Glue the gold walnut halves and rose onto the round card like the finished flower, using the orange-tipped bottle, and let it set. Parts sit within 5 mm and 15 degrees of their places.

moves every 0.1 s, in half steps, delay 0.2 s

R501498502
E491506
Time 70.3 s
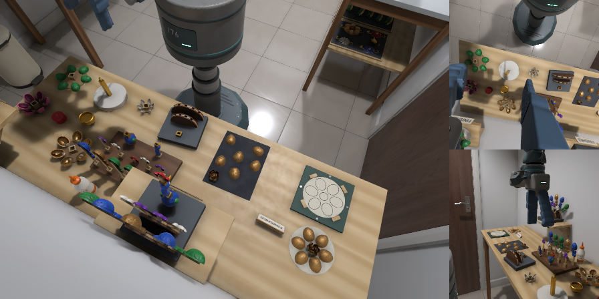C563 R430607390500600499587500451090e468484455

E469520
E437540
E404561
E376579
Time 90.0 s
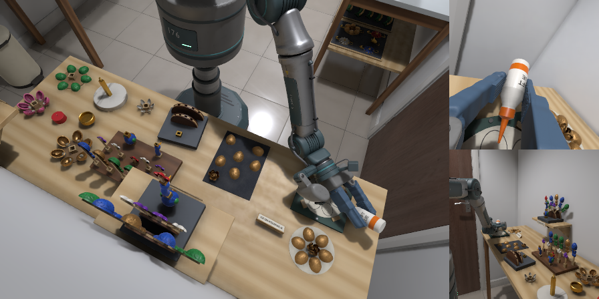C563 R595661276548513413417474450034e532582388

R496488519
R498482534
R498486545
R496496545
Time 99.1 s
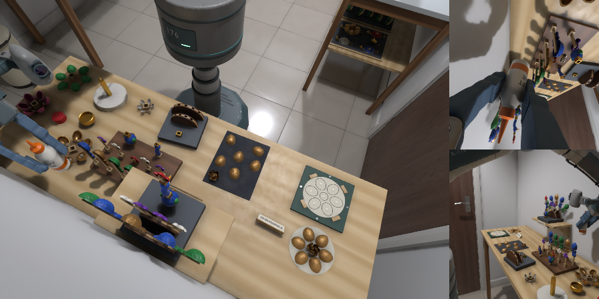C563 R417624308557576469548500588034e429537401

hold
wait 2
R500518500
R499542498
R498570496
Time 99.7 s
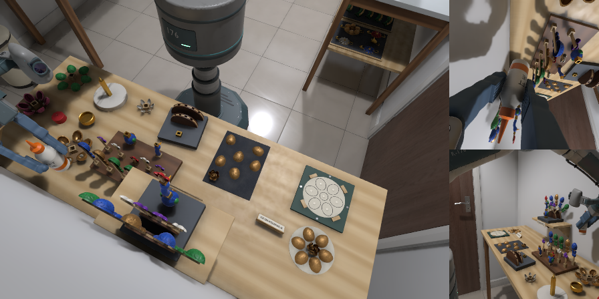C563 R417624308557576469548500588034e429537401

R497582495
R498584496
R499576498
R500568500
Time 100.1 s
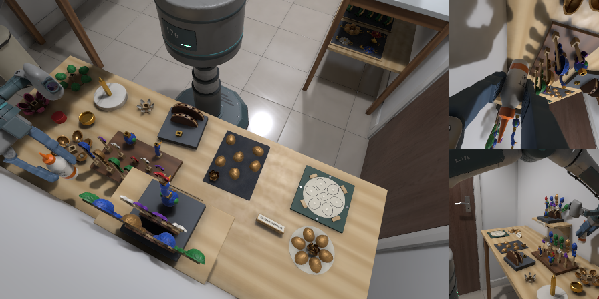C563 R416638307558576469548500588034e427546398

R500566500
R499562498
R500556500
R501540502
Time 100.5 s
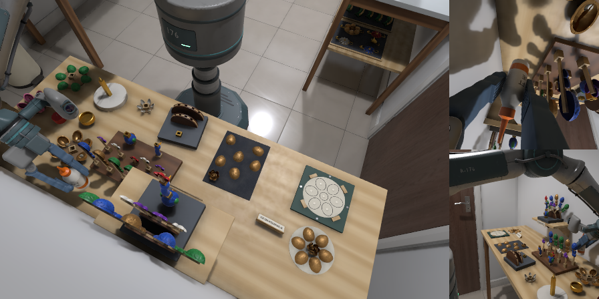C563 R415654306557576469548500588034e425557395

R501526502
R501514502
R503510501
R503504501
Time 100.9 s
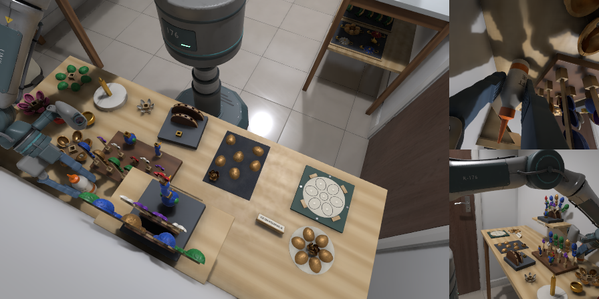C563 R415664306557576469548500588034e424565393

hold
R502500504
hold
R501498502500500500500
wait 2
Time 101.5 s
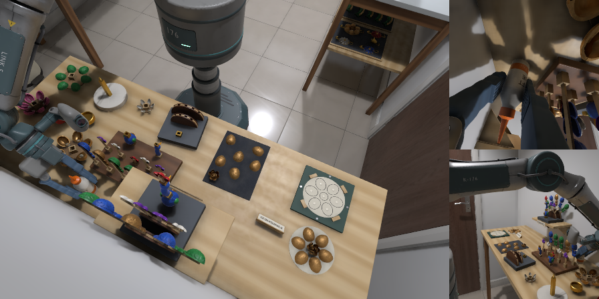C563 R415665306557576468548501588034e424566393

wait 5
R501496502500500500511
hold
hold
hold
hold
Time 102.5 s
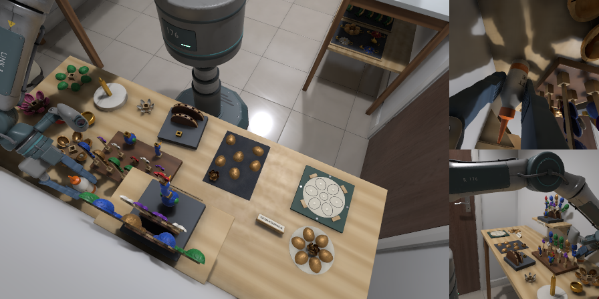C563 R415665305557576468548501588037e424566393

R505496504
R506496508
R503484510
R498464510502500499503
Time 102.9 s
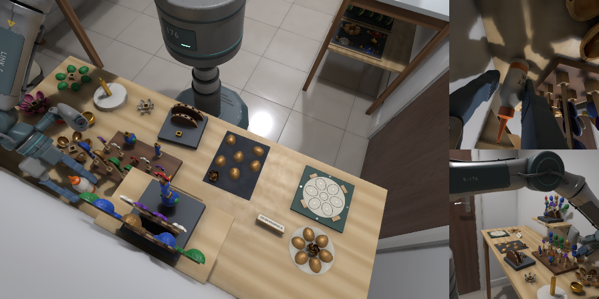C563 R415665306557576468548500588045e424566393

R493448508502500499503
R491440509500500500503
R492436511
R496432509
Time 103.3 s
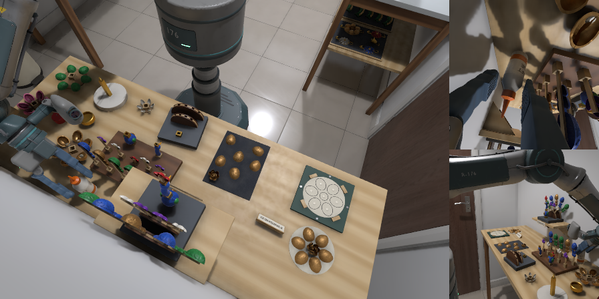C563 R414657307557576469548500588048e424560395

R499426507
R506418511
R509414518500506500500
R512416528499516498500
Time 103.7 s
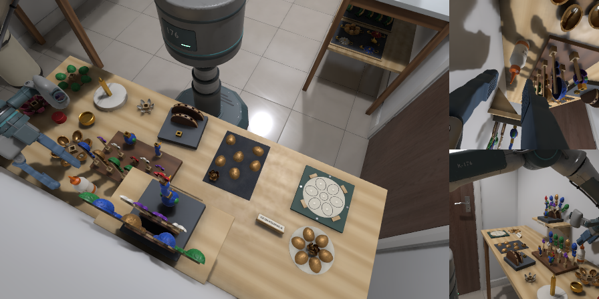C563 R413643309557576468548500588048e425550398

R515434540499532494500
R516460554498546492500
R514482560496554491500
R510494561495558491484
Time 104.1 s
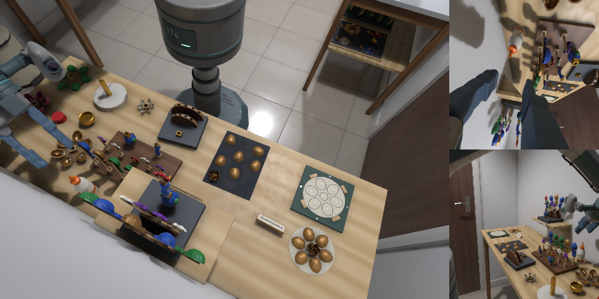C563 R416628315553574458563499578048e429531405

R504506560497558491500
R497514558497558492500
R491520556495556494500
R486526553494556494500
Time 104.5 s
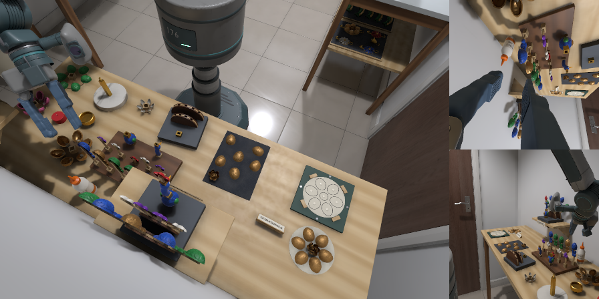C563 R417627328534569436589497544033e434513418

R484530550494556495500
R481530548493556495500
R481524540495546496500
R486516530494534499500
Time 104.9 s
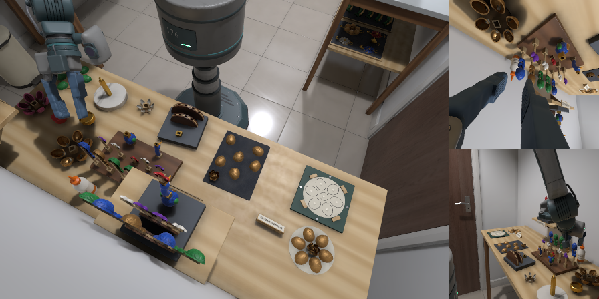C563 R413634339508564424600493505032e436508423

R491510517496520499500
R497502508
hold
hold
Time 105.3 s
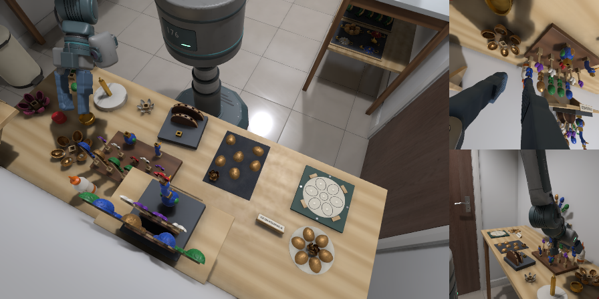C563 R411637344492562422598491483032e437509421

hold
E510505
E534518
E567537
E600556
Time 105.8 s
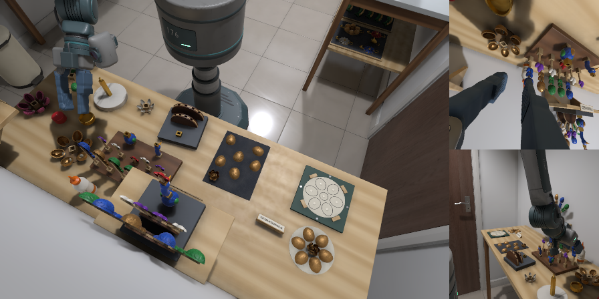C563 R410637344492562422598491484032e437509422

E622569
E629573
E619567
E594553
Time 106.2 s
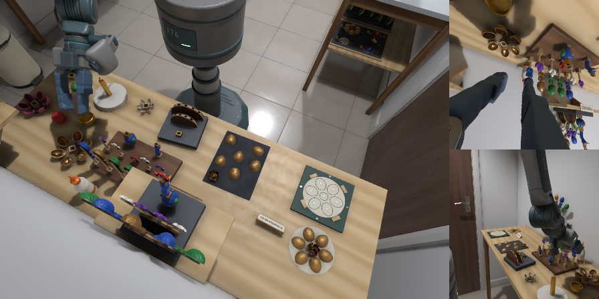C563 R410637344492562422598491484032e437509422

E558533
hold
hold
hold
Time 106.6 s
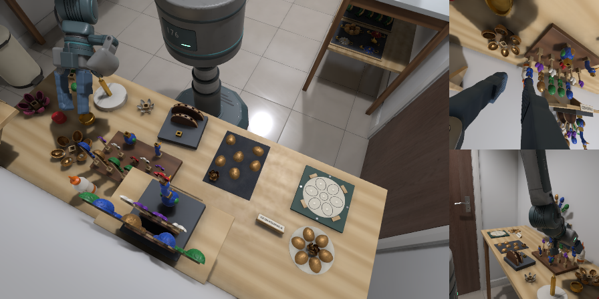C563 R410637344492562422598491484032e437509422

hold
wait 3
B499505500
B497512500
B495522500
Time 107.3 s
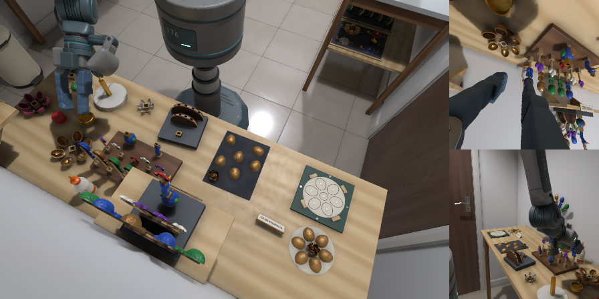C563 R410637344492562422598491484032e437509422

B493531500
B491539500
R504498501 B490546501
B488552501
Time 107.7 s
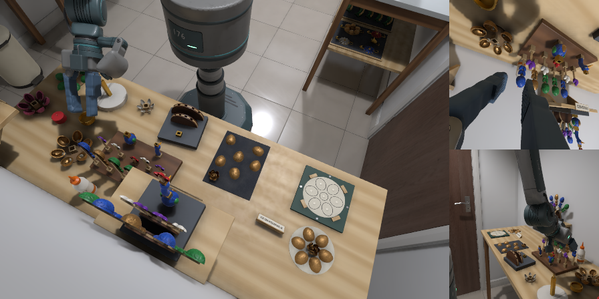C563 R419637342492562422598491484032e445508419

B487558500
B486563500
B485566500
B485568501
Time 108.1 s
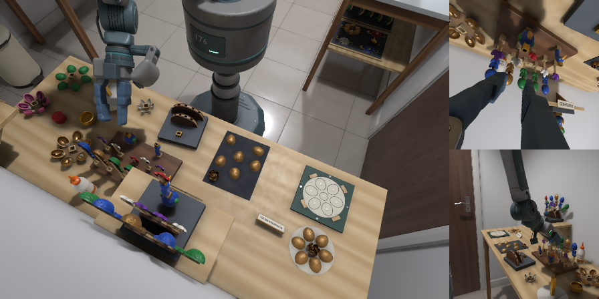C563 R440637335493562422598491484032e467508412

B485569501
B485569501
B485567500
B485564500
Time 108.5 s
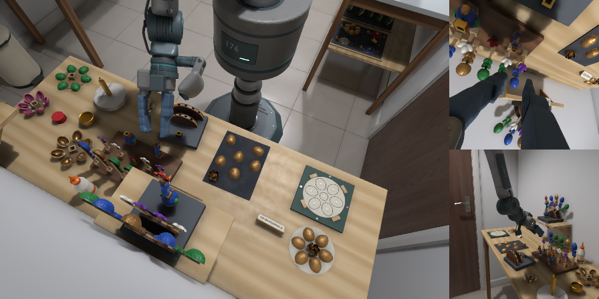C563 R469637326493562422598491484032e495509404

B486560500
B488555501
B489549501
B491542500
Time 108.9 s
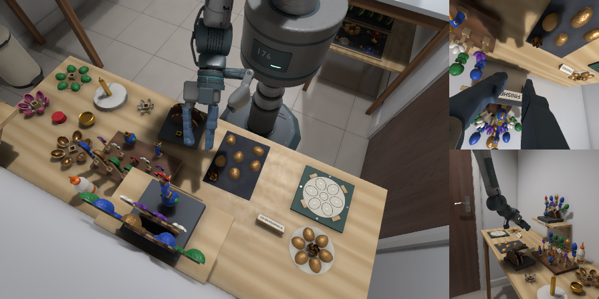C563 R496637318492562422598492484032e522509395

B492534500
B494525500
B496517500
hold
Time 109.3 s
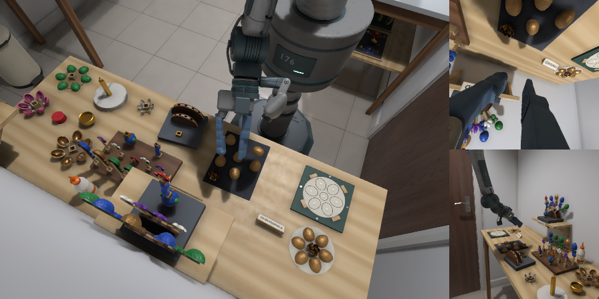C563 R515637312492562422598492484032e540509390

hold
hold
hold
hold
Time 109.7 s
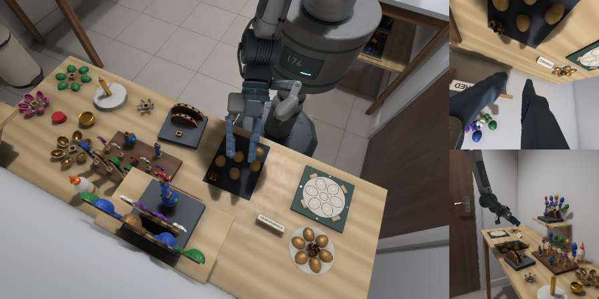C563 R519637311493562422598492484032e545509389

R503514501
R501530502
R498540501
R498540501
